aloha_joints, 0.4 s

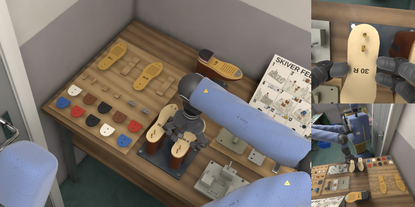R joints 137 50 -129 126 -74 23 84, 604 -316 137, 0 -1 -100, 26 97 -1, 44, tips 0 -35 159, 15 30 160, -15 32 160. Torso joints 500. Base. Camera -167 -329 1384, 58 10 -81, 28 -96 8
[2.400, 0.876, -2.253, 2.203, -1.285, 0.394, 1.464, 0.29, 0.000, -0.035, 0.159, 0.015, 0.030, 0.160, -0.015, 0.032, 0.160, 0.500, 0.000, 0.000, 0.000]

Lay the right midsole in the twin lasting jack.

[2.400, 0.875, -2.253, 2.203, -1.285, 0.393, 1.465, 0.32, 0.000, -0.037, 0.162, 0.015, 0.034, 0.161, -0.015, 0.035, 0.161, 0.500, 0.000, 0.000, 0.000]
